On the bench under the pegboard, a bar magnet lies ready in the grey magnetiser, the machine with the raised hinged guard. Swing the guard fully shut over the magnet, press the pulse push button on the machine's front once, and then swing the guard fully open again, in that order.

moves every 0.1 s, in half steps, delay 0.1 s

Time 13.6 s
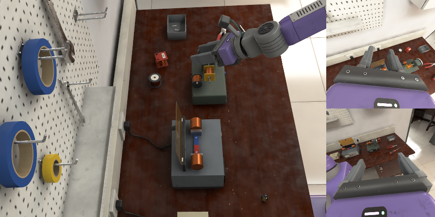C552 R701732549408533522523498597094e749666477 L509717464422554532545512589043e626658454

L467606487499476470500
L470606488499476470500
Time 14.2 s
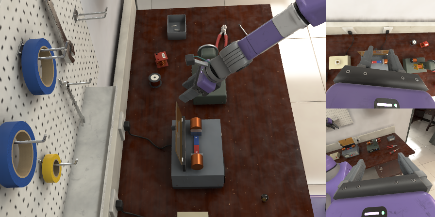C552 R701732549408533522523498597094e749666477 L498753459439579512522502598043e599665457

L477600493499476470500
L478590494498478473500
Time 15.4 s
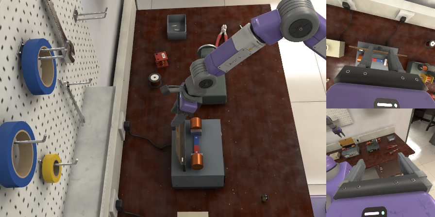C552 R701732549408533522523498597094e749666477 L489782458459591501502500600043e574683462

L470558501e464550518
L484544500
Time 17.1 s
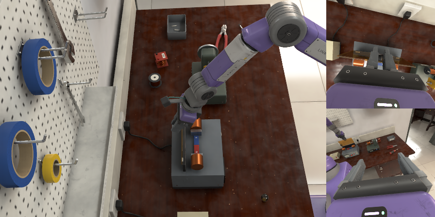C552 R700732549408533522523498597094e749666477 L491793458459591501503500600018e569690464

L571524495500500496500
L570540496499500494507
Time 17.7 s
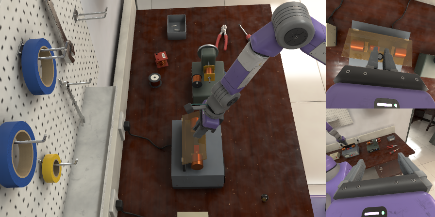C552 R701732549408533522523498597094e749666477 L509804457461592501503500600018e572686458

L511524498
L508516498
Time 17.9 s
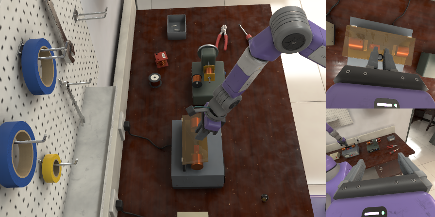C552 R701732549408533522523498597094e749666477 L510807457461592501503500600018e570687456

L505508497
L503506498
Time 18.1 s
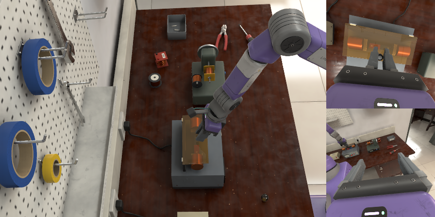C552 R701732549408533522523498597094e749666477 L511808457461592501503500600018e570688455

L503506498
L503504498
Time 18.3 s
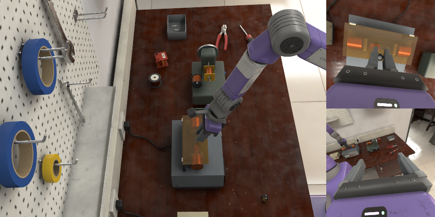C552 R701732549408533522523498597094e749666477 L511809457462592501503500600018e569689455

L503504498499500498518
L503504498
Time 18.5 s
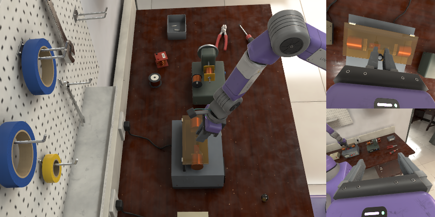C552 R701732549408533522523498597094e749666477 L511809457462592501503500600018e569689455

hold
hold
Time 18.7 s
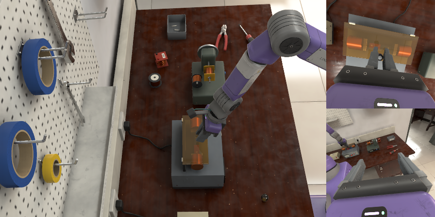C552 R701732549408533522523498597094e749666477 L511809457462592501503500600018e569689455

hold
hold
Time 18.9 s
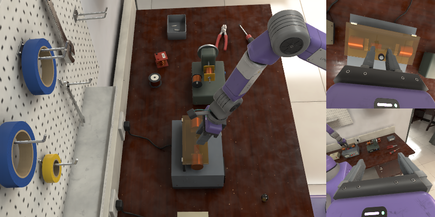C552 R701731549408533522523498597094e749666477 L511809456462593501503500600036e569689455

hold
hold
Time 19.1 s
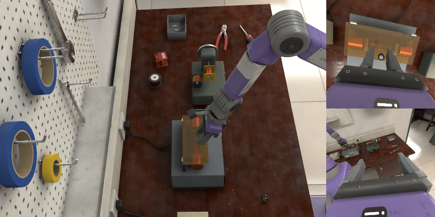C552 R701732549408533522523498597094e749666477 L511809456462593501503500600035e569689455

hold
L522488501
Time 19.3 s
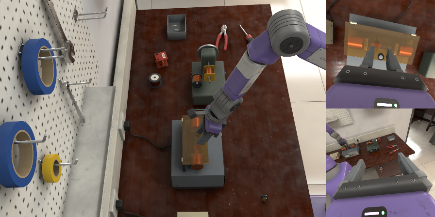C552 R701732549408533522523498597094e749666477 L511809456462593501503501600036e569689455

L546476503502500499474
L569484504501498502500
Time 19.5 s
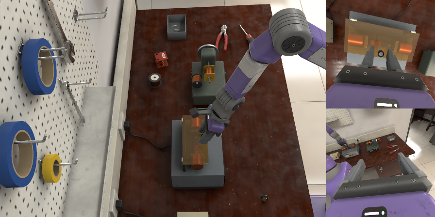C552 R700732549408533522523498597094e749666477 L514808457463593501503500600036e570688455

L586508508500500504464
L584536520499500505500e492512467
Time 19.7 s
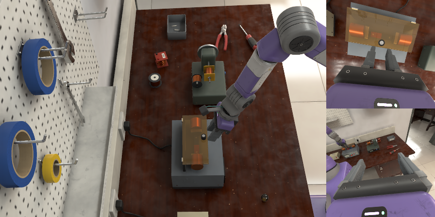C552 R701732549408533522523498597094e749666477 L523807457462592501502500600024e573684451

L574560531501500506500e466542481
L558580536501500506500e445574481
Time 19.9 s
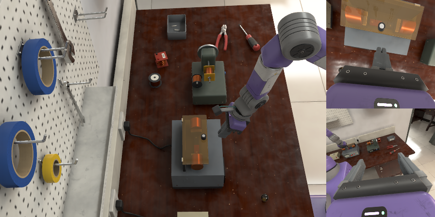C552 R701731549408533522523498597094e749666477 L532812460459591501502500600000e573685447

L542590531501500506500e437598484
L525592523500500504500e443608489
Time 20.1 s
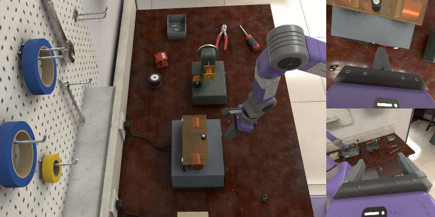C552 R701732549408533522523498597094e749666477 L538821464457590501502500600000e567693445

L509586516499500505500
L495566512
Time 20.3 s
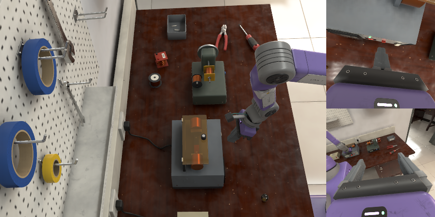C552 R701732549408533522523498597094e749666477 L540831466456590501502500600000e561705444

L487540505
L491518501
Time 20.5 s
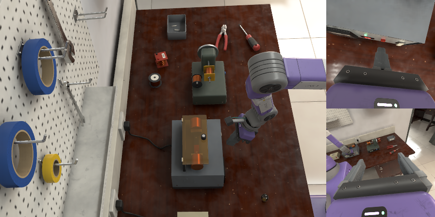C552 R701732549408533522523498597094e749666477 L539838467455589501502500600000e557714444

hold
hold
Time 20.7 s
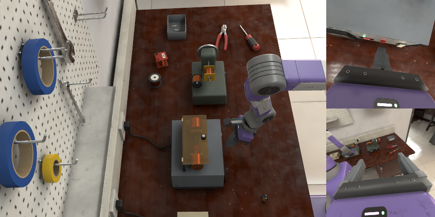C552 R701732549408533522523498597094e749666477 L538839467455589501503500600000e556716444

hold
L489500502
L480500502
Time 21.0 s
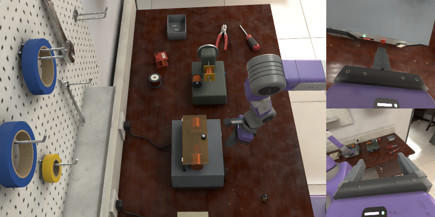C552 R701732549408533522523498597094e749666477 L538839467455589501502500600000e556716444

L479500500
L483500498
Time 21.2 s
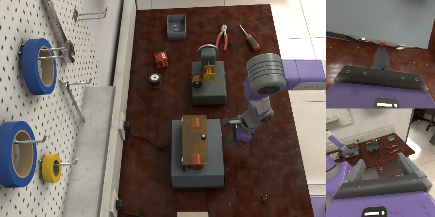C552 R701732549408533522523498597094e749666477 L536839468454589501502500600000e556716444

hold
L493498500
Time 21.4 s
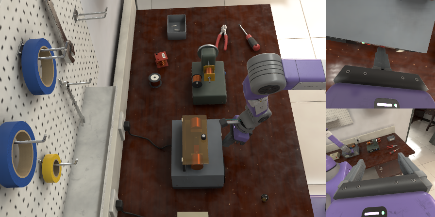C552 R701732549408533522523498597094e749666477 L535839467455589501502500600000e556716444

L494498501501500502500
hold
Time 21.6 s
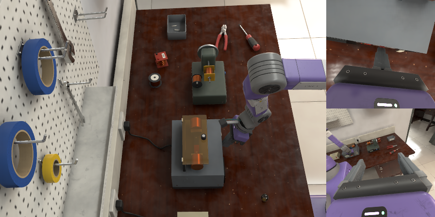C552 R701732549408533522523498597094e749666477 L535839467455589501502500600000e556716444

L493500500
L496500500
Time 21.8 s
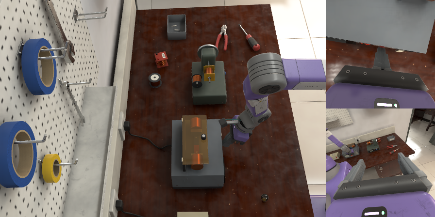C552 R701732549408533522523498597094e749666477 L535839468455589501502500600000e556716444

L511494498
L524486498
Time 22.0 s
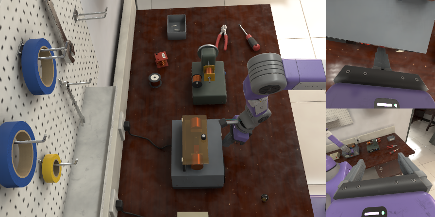C552 R701732549408533522523498597094e749666477 L535839468455589501502500600000e556716444

L526460494500500504500
L516434488500500507500
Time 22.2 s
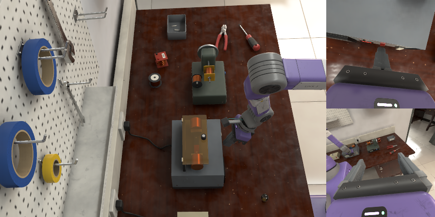C552 R700732549408533522523498597094e749666477 L537838467455589501502500600000e557714443

L495420480501500509500
L472424472501500509500
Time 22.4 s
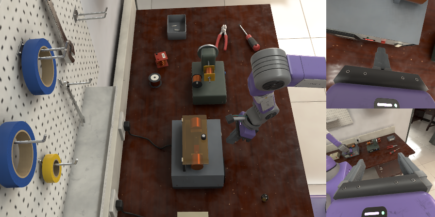C552 R701732549408533522523498597094e749666477 L539830466452588501502500600000e559708443

L443448466501500509500
L423476467500500507500
